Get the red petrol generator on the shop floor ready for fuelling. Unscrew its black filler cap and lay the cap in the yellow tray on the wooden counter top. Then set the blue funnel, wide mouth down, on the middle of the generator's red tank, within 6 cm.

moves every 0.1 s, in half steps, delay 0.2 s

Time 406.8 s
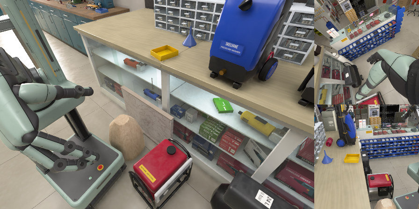C543 R469550293564564543519541411096t515488623i521606624m504606625r487607622e415522312

hold
R503502500
R510514502500502503500
R522536504500504506500
R539566508500508508500
R557596513501512513500
R572622524498516515500
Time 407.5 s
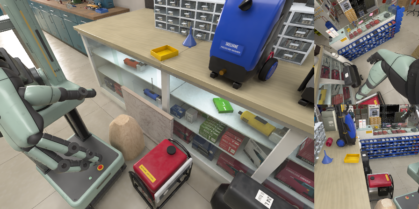C543 R470552293563565543518541411096t515488623i521606624m504606625r487607622e417523313

R584648537496518520500
R592670555492518521500
R597688572489516523500
R598700592483514523500
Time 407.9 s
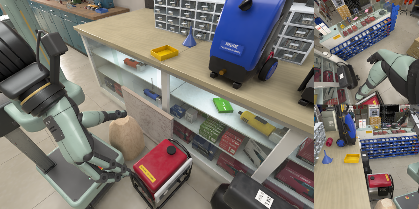C543 R481571296561570537507542409096t515488623i521606624m504606625r487607622e429537319

R597708614478512523500
R590710637472508520500
R582708657468504515500
R570702674465496512500
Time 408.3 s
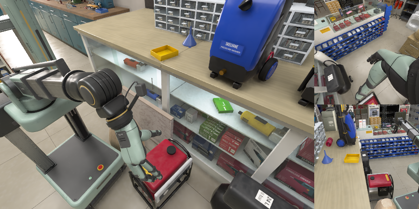C543 R497605310553581526494534406096t515488623i521606624m504606625r487607622e448563337

R557694686464490508500
R541682695463482504500
R526668700465476500500
R512652702466470495500
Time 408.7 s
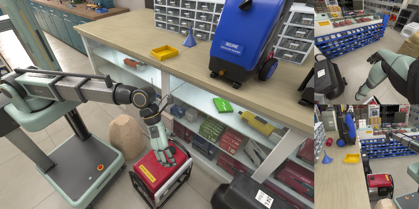C543 R510641338546588509492514401096t515488623i521606624m504606625r487607622e461595369

R499638697471466494500
R486624688475464493500
R476612674481462493500
R470596658485464492500
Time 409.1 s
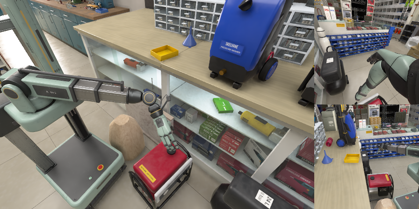C543 R513668372547588497508493401096t515488623i521606624m504606625r487607622e459623401

R467582637489466494500
R467566613492470497500
R471550588495476497500
R478534560496484498500
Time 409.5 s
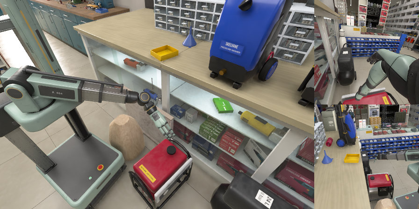C543 R509684397551586497525482405096t515488623i521606624m504606625r487607622e448641423

R487518533499490499500
hold
R499502501501498501500
hold
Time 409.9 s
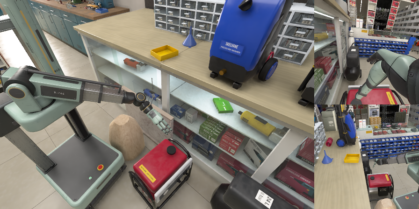C543 R505693413553585501538477410096t515488623i521606624m504606625r487607622e442648431

hold
hold
hold
hold
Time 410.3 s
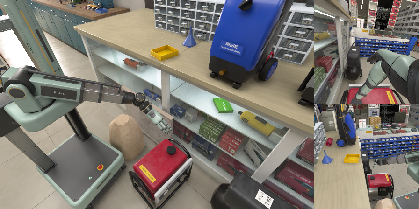C543 R504693413553585501539477411096t515488623i521606624m504606625r487607622e442648431

hold
R500496497
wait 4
R500504497
R499516499e500518500
R499530499e499532499
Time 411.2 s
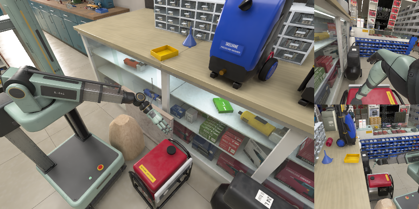C543 R504693413553585501539478411096t515488623i521606624m504606625r487607622e442648430

R500546500e500548500
R501556499e500558500
R501562499e500564500
R500562497e500562500
